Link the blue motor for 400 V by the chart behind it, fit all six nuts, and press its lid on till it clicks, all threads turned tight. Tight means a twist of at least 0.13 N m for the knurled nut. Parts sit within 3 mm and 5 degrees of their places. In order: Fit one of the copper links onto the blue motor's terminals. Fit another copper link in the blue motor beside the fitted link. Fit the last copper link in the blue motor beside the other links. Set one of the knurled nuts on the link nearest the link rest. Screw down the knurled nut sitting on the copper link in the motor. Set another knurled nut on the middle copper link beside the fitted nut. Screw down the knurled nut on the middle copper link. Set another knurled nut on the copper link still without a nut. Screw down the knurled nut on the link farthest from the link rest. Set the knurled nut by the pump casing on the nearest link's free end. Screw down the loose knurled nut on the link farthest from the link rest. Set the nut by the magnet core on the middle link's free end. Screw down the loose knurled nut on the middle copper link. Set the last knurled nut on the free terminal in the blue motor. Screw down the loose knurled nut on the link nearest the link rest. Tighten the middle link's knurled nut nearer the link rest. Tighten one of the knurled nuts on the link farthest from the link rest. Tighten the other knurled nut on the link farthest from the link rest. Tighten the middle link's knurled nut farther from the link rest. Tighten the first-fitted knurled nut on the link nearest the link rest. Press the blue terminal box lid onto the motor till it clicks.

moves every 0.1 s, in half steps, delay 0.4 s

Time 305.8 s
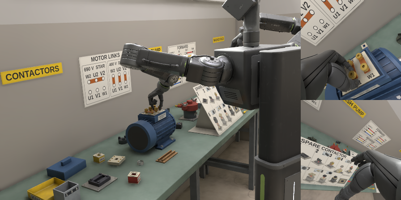C514 R624544662500600500451500587081t513490603i518589604m503590605r489590602l476588586e708520631 L508603623501600501595499470013t512479604i513443605m505464562r492467555l482467550e489525559

hold
Lt500495500i500505500e505494505
hold
L500500498500502500500i500505500e509484507
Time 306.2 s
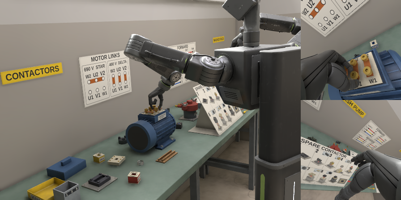C514 R623544662500600500450500587081t513490603i518589604m503590605r489590602l476588586e708520631 L507602622500600501597500476013t512479604i513443605m505464562r492467555l482467550e491522562

L500500498500510500500t501496500i501505500e509482503
L500500498500544500500t501500500i500502500e491492469
L500500498500582500500t501495498i501505498e469520426
L501500496500612500500t501490497i502510496m500500498r500500498l500500498e448562382
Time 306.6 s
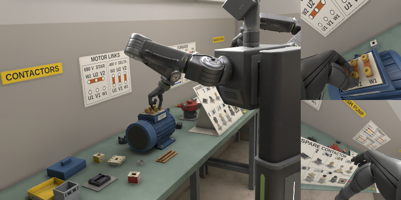C514 R624544662500600500451500587081t513490603i518589604m503590605r489590602l476588586e708520631 L507602622500600501597500475007t512475604i513447606m505464562r492467555l482467550e492520562

L501500496500626502500t500487496i502513495m500500497e445594363
L499498496502630502500r500500497l501500498e457606361
L495498495502630502500t500490497m500500497l501500498e476588382
L495498495502628502500r500500498e488560407
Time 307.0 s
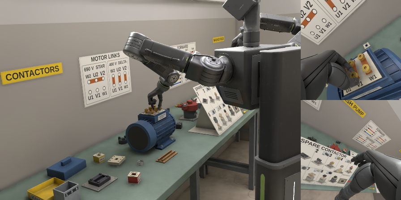C514 R624544662500600500450500587081t513490603i518589604m503590605r489590602l476588586e708520631 L507603623501600500577499436005t514473604i513448605m505464561r492467554l482467549e488522553

L495498497504628501500t499490497m500500497r500500498l500500498
L496498499504624499500r500500498l500500498
L496496499506622499500
L496496501504622497500t498491497m500500498r500500498l500500498
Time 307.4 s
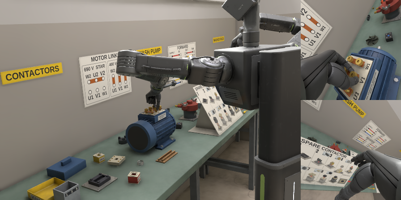C514 R624544662500600500451500587081t513490603i518589604m503590605r489590602l476588586e708520631 L507603622500600498514498401004t514472604i513448605m505464558r492467552l483467547e483536534

L498496500504626497500e498520553
L500496500504630497500
L502496500503632495500t497492498m500499498r500499499l500499499e503518590
L504496499501632496500
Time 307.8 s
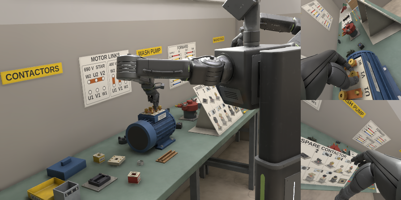C514 R624544662500600500451500587081t513490603i518589604m503590605r489590602l476588586e708520631 L506603622498600499448498415004t514472604i513447605m505464555r492467549l482467545e483539532

L504498497499632496500e517506613
L504498497500604498500t496493498r499499499l500499499
hold
L501496496500528500500t498492497i502515495
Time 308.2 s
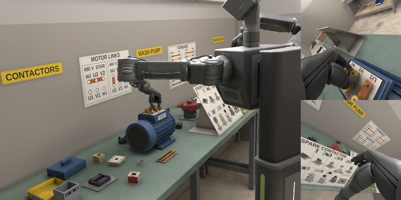C514 R623544662500600500451500587081t513490603i518589604m503590605r489590602l476588586e708520631 L506603623499600501407499463005t515472604i513446605m505463553r492466548l482466544e483542544

Lr500499499
Lt498491497
Lr500499500
hold
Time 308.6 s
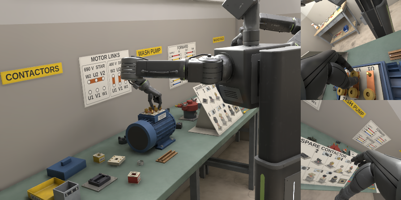C514 R624544662500600500450500587081t513490603i518589604m503590605r489590602l476588586e708520631 L507602623500600501400500508005t513473604i513448605m505463553r491465547l482465543e485542555

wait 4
Lt499494498i502508498
Lt500499500i500501500e503490504
Lt500501500i500499500
L502496498500498500500t500502500i500499500
L502480498500492500500t499502500i500499500e499486496
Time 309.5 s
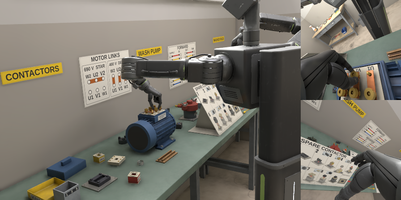C514 R623544662500600500451500587081t513490603i518589604m503590605r489590602l476588586e708520631 L507602623500600501400500509006t513473604i513447605m505463553r491464547l482465543e485542556

L502462498500482500500t499503500i500498500e498476484
L500442498500466498500t500505500i500496500m500500502r500500501l500501502
L502432498500450498500t500505500m500500504r500503503l500501503
L501426496500438498500m500500505r500501505l501502503
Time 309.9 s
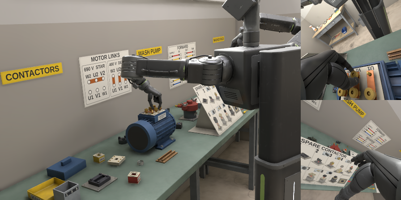C514 R623544662500600500450500587081t513490603i518589604m503590605r489590602l476588586e708520631 L507602623500600501400500508009t513475604i513445606m505463553r491464547l482465543e485540555

L502428498500434500500m500500505r500501503l501501504
L500438498500442500500m500499503r500500502l500500503
L502452498500454500500m500500502r500500502
L500470498500470498500m500500502l500500501
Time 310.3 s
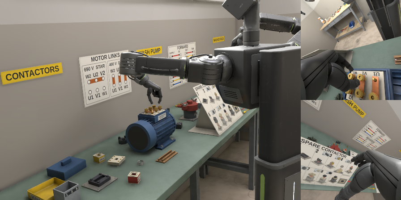C514 R623544662500600500450500587081t513490603i518589604m503590605r489590602l476588586e708520631 L507590623500600500402500479015t513480604i513441606m505463557r492466551l482467546e484536549

L502484498r500500502l500500501
Lm500500502r500500502
hold
Ll501500501
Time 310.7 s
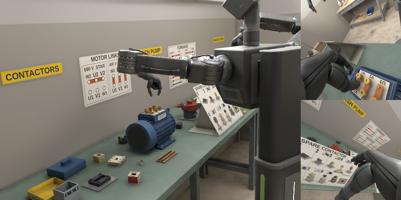C514 R623544662500600500451500587081t513490603i518589604m503590605r489590602l476588586e708520631 L507583622500600500411500455016t513480604i513441606m505463560r492466553l482467548e483533541

Lm500500501r500500501
B501499500
B503496500
B505491500
B508485500
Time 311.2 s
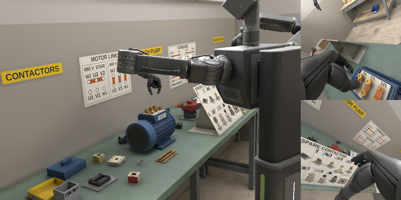C514 R623544662500600500451500587081t513490603i518589604m503590605r489590602l476588586e708520631 L507582622501600500411501454016t513480604i513441606m505463562r492466555l482467550e483533540

B512480500
B515475500
B518470500
B521466500
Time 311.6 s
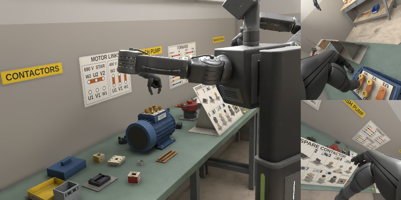C514 R625544665500600500451500587081t513490603i518589604m503590605r489590602l476588586e710519635 L508583625501600500411501454016t513480604i513441606m506463562r492466555l482467550e485533544

B523462499
B525458499
B527454500
B530450500
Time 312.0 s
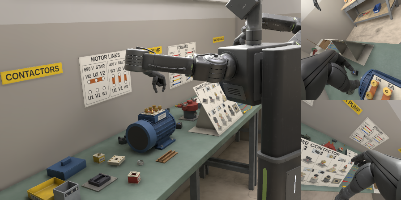C514 R632544678500600500451500587081t513490603i518589604m503590605r489590602l476588586e717519647 L516583638501600500411501454016t513480604i513441606m506463562r492466555l482467550e492533557

B532447499
B533444499
B535442500
B536440500
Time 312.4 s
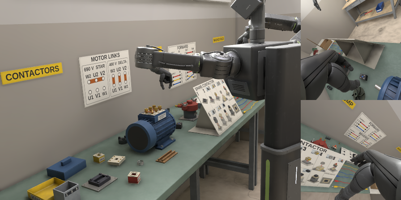C514 R643544697500600500451500587081t513490603i518589604m503590605r489590602l476588586e728519666 L527583658501600500411501454016t513480604i513441606m506463562r492466555l482467550e503533576

B537439500
B538437499
B539436499
B539435499
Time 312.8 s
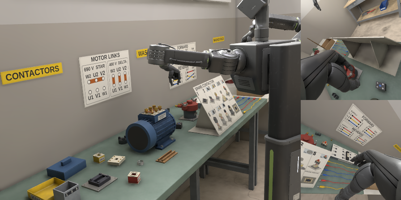C514 R660544726500600500451500587081t513490603i518589604m503590605r489590602l476588586e743520691 L543583687501600500411501454016t513480604i513441606m506463562r492466555l482467550e518533601

B538435500
B538435500
B538436500
B538438499
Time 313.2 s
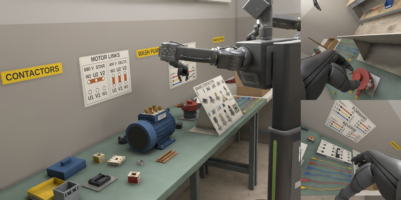C514 R676544754500600500451500587081t513490603i518589604m503590605r489590602l476588586e758520719 L559583715501600500411501454016t513480604i513441606m506463562r492466555l482467550e533533629

B536440499
B535441499
B534443500
B533446500
